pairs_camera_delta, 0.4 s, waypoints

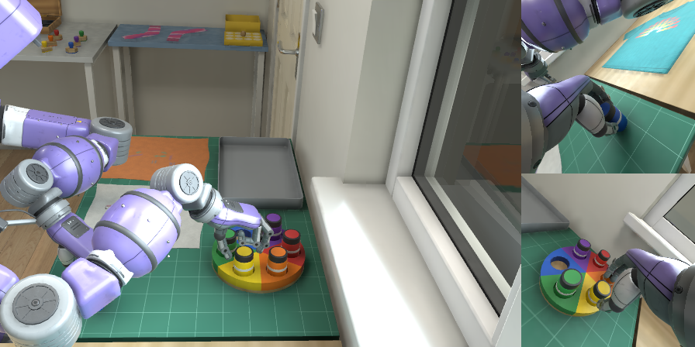R -35 149 1016, 8 84 54, 94 -25 25, 47, tips 15 16 124, 24 78 125, 6 78 125, -10 41 59. L -313 210 953, 8 89 45, -91 -11 39, 33, tips 15 -23 124, 24 -71 125, 6 -71 125, -10 -40 62. Base. Camera 722, 5 -86 -50

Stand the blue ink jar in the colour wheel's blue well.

R: position x=-30 y=+33 z=-57 rotation rx=-1.7 ry=+4.5 rz=+8.2 grip=+16 thumb thumb_x=+0 thumb_y=-10 thumb_z=+0 index index_x=+0 index_y=+9 index_z=+0 middle middle_x=+0 middle_y=+9 middle_z=+0 ring ring_x=+0 ring_y=-1 ring_z=+6 | L: position x=+37 y=-27 z=+20 rotation rx=+0.1 ry=-1.2 rz=-0.7 grip=-15 thumb thumb_x=+1 thumb_y=-16 thumb_z=-4 index index_x=-1 index_y=+9 index_z=-2 middle middle_x=+0 middle_y=+8 middle_z=-2 ring ring_x=+0 ring_y=+0 ring_z=-3
